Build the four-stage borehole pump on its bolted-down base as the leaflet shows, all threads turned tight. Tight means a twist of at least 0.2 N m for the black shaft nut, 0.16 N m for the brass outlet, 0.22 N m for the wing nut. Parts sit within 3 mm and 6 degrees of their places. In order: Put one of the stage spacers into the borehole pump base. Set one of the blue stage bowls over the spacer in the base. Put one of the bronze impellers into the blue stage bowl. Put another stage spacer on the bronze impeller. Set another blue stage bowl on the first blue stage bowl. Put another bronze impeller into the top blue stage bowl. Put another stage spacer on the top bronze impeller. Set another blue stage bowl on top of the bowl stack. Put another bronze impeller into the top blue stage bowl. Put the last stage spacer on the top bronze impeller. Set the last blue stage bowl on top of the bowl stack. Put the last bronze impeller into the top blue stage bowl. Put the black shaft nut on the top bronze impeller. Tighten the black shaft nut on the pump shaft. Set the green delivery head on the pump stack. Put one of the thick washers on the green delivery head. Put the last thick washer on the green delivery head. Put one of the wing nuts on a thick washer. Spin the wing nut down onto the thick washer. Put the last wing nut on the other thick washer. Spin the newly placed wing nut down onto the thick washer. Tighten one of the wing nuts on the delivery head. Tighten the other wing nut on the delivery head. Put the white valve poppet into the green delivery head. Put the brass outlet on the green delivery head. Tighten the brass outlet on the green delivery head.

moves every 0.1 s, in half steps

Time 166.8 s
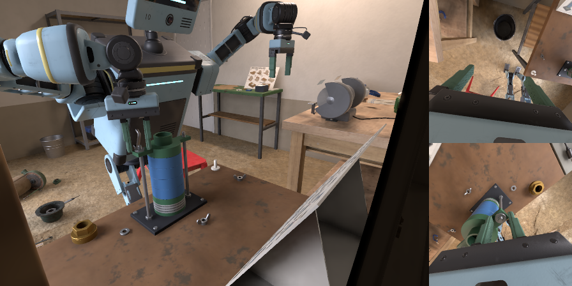C519 R452549387500600500405500469033e376498375 L562517496500600499432499427110e539469569

R498468498502502500505
R489458493504508500500
R479462483506512502500
R466480470506512504500
R457502465508514503500
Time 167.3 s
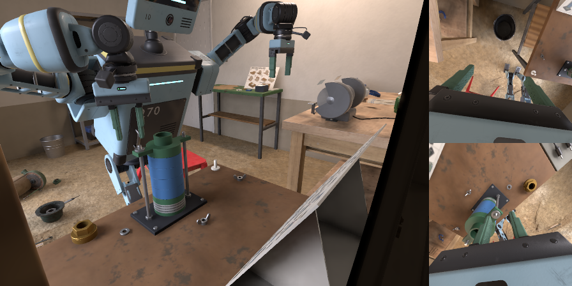C519 R447541383499600504403500475038e372497376 L562517496500600499432499427110e539469569

R460524467510516501500
R468546474510518501500
R479572483512522503500
R487594491514524503500e484532499
R492608495514524501500e486534499
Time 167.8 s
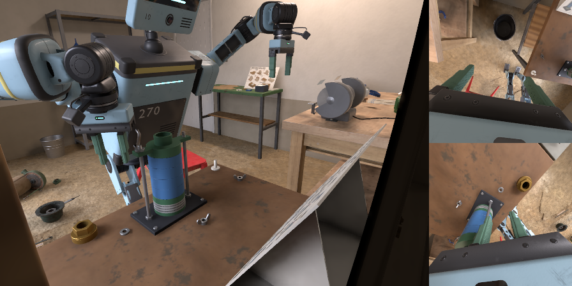C519 R440553378499599514400500492038e364506376 L562517496500600499432499427110e539469569

R494616496512520499500e490534499
R496620498e500530498
R498612498
R500596500
R500576500
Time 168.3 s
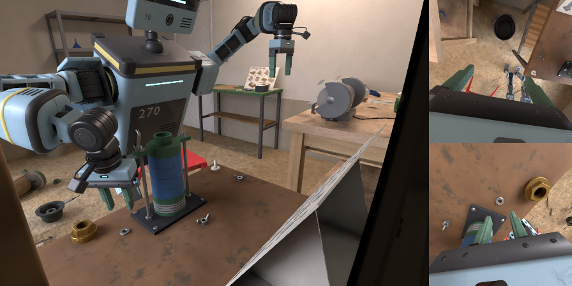C519 R439586377500598521400500503038e365514375 L562517496500600499432499427110e539469569

R500550500
R500526500
R500510500
R500504500500502500500
hold
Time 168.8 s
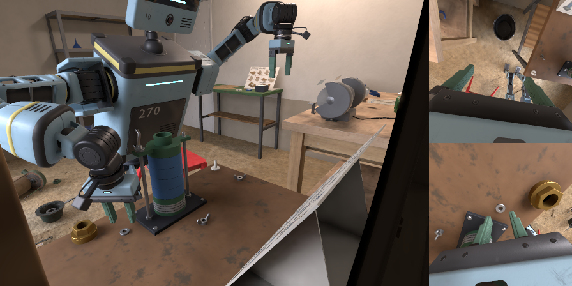C519 R439593377501598520400500503038e366516375 L562517496500600499432499427110e539469569

hold
R498508502
R498520502
R498530502
R498532500
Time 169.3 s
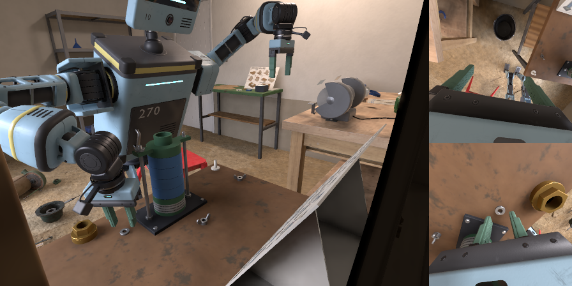C519 R439597377501598521400500504038e367517375 L562517496500600499432499427110e539469569

R498526500
R500518500
hold
hold
R500500500
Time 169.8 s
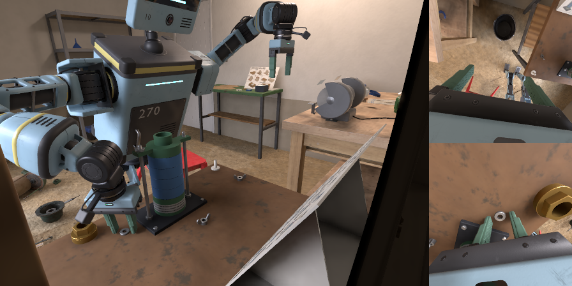C519 R438601377501598521400500504038e367519374 L562517496500600499432499427110e539469569

R500500500500500500474
hold
hold
hold
hold
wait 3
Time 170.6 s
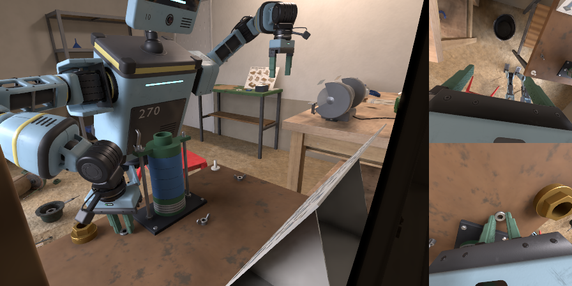C519 R438601377501598521400500504023e367519374 L562517496500600499432499427110e539469569

R500484500
R500462500
R500430500e484476505
R498404500e480470507
R500384500e482468507
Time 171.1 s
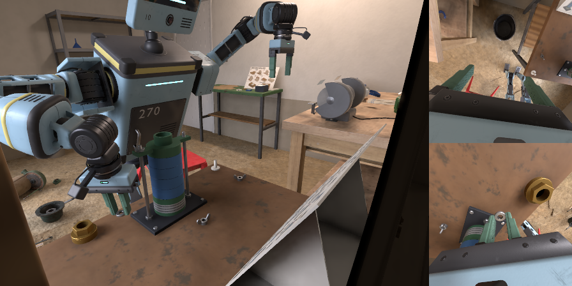C519 R438584377501598520400500504023e364514376 L562517496500600499432499427110e539469569

R500380502e488472507
R500378502e492472507
R500380502e500470504
R506392506502496502500e510466501
R515406513500492500500e520466499
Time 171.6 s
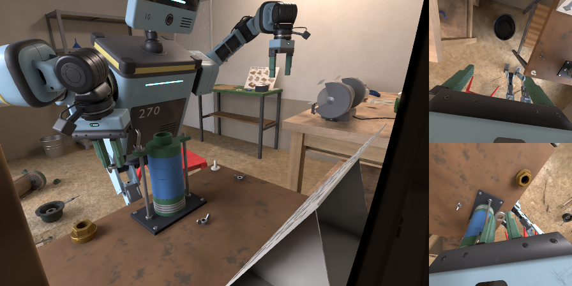C519 R439553378501598521400500501023e363506377 L562517496500600499432499427110e539469569

R530420530500490500500e536464496
R547428549500486500500e554456494
R563442566500482502500e572454493
R575452577500478500500e586452496
R582464585502478500500e596452501
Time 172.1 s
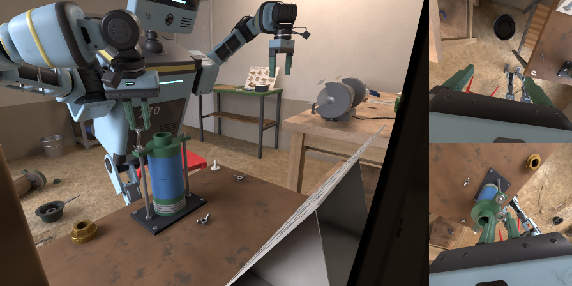C519 R455536394497598520401500485023e378494376 L562517496500600499432499427110e539468569

R582474585502478500500e601460507
R578488581500480500500e597468511
R571502571500484498500e585480512
R554520554502488498500e565492510
R537534538502492500500
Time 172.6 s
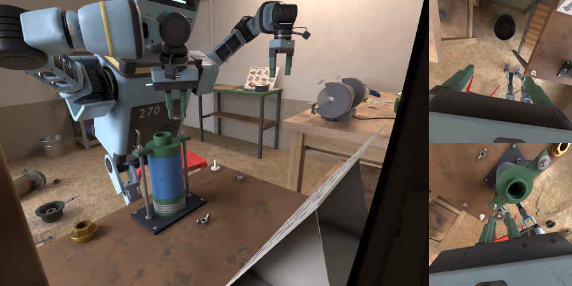C519 R473536413494598520405500470023e402487378 L562517496500600499432499427110e539468569

R519534519500496500500
R509528507
R502514502500498498500
hold
hold
hold
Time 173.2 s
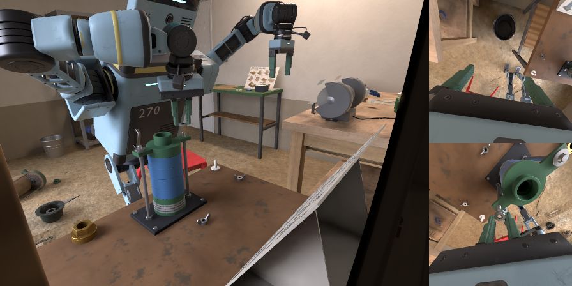C519 R475541414494598520405500468023e406489378 L562517496500600499432499427110e539468569

R500512500
R500524498
R500526498
R502522500
R500520500
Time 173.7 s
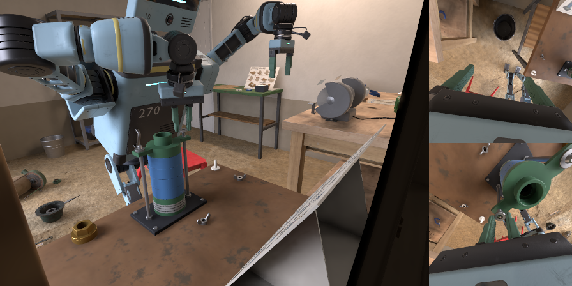C519 R475546414494598520405500468023e406491377 L562517496500600499432499427110e539468569

R500518500
R500514500
R500512500
hold
R500504500
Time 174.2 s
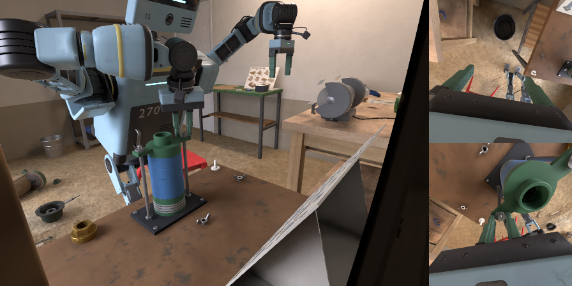C519 R475549414494598519405500468023e406492377 L562517496500600499432499427110e539468569

hold
hold
R500500500
hold
hold
hold
R500500500500500500510
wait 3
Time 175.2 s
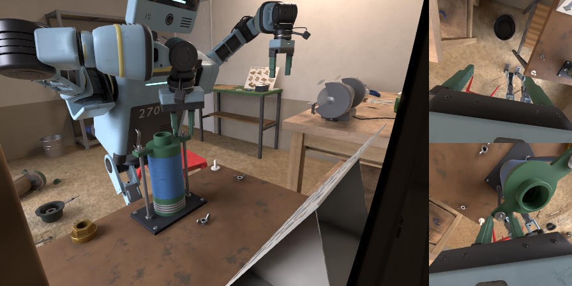C519 R475549414494598519405500468033e406492377 L562517496500600499432499427110e539468569

R500494500
R500480500500498500500
R504466504498494500503
R515460511498488498500
R527470520498482498500
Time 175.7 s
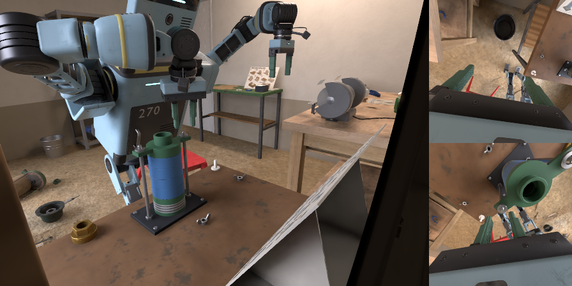C519 R477542416493598518407501463036e408490378 L562517496500600499432499427110e539468569

R544496529496474498500
R559526538494464498500
R574554549494452496500
R580570555492440495500e603528539
R580578555491434493500e597534543
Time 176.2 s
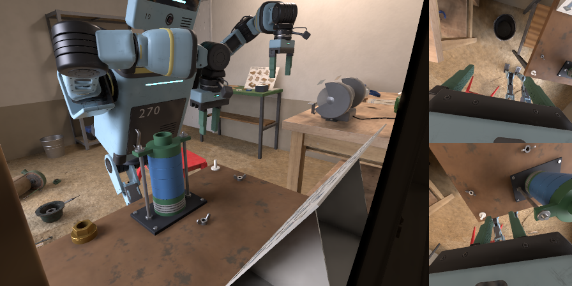C519 R495553427490599509432500427036e430493386 L562517496500600499432499427110e539468569

R578582551493430490500e592538548
R576584549495430488500
R571592545495432488500
R565598542495436488500
R555600536497444490500
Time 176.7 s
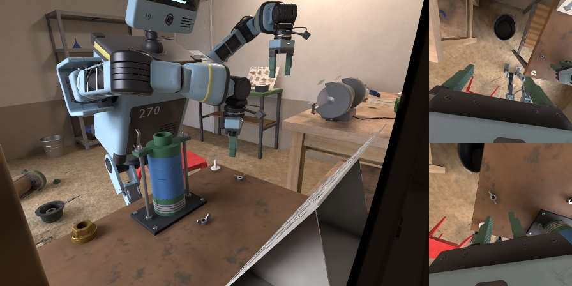C519 R514578440496600501486500401036e451506398 L562517496500600499432499427110e539468569

R540592525499458492500
R523576512500472494500
R510554503500482494500
R504530502500490496500
R502512500
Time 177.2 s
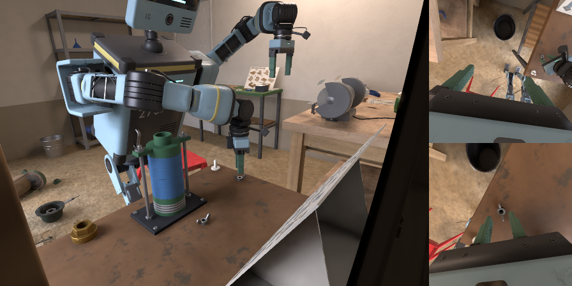C519 R518593443500600500507500400036e456517403 L562517496500600499432499427110e539468569

hold
hold
R500512496500502500500
R500522494
R500528496500502500500
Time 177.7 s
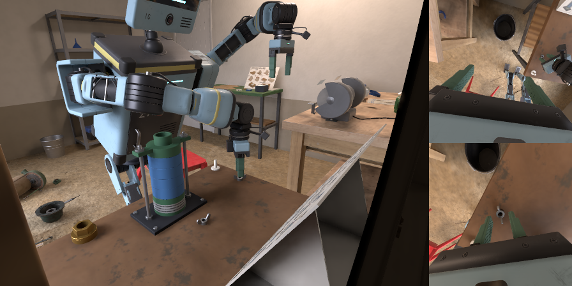C519 R518595442500600500506500400036e456519403 L562517496500600499432499427110e539468569

R500528500
R500526500
R500520500500500500473
R500512500
hold
